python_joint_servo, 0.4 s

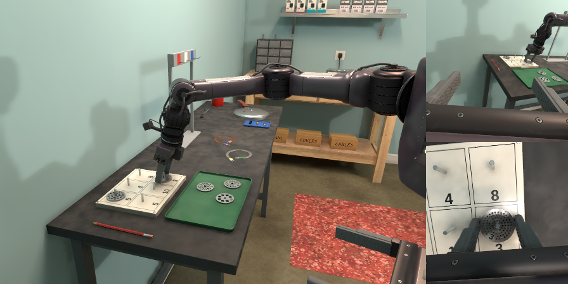R joints 84 60 -88 54 -72 -7 -64, 581 -558 30, 22 -14 -97, -54 -84 0, 53. L joints -11 15 13 135 -62 -6 -137, 442 73 192, 58 -81 -7, -81 -59 6, 110. Torso joints 648. Camera 709 350 495, -29 -89 -36, -95 31 2
right.servo_j([1.461, 1.053, -1.540, 0.943, -1.248, -0.119, -1.121])
right.gripper.move(0.053)
left.servo_j([-0.197, 0.264, 0.226, 2.349, -1.089, -0.097, -2.386])
left.gripper.move(0.110)
torso.move(0.648)

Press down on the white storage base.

right.servo_j([1.468, 1.054, -1.538, 0.944, -1.257, -0.120, -1.121])
right.gripper.move(0.067)
